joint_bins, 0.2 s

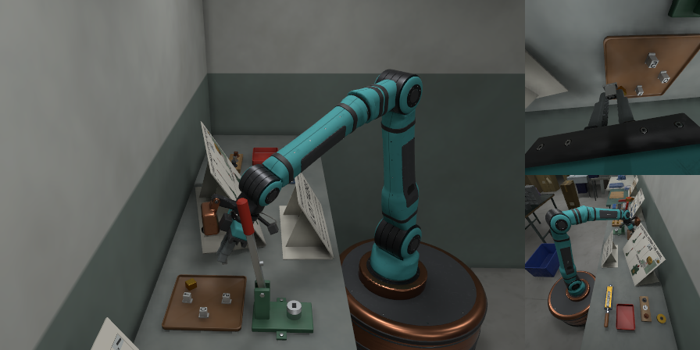R joints -38 8 101 -18 48 39, 688 419 87, 46 6 -88, -15 99 -1, 16. Base. Camera 599 1356 795, -2 -89 -45, -100 3 -1

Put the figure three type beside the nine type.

133 114 131 147 138 88 21 128 128 128
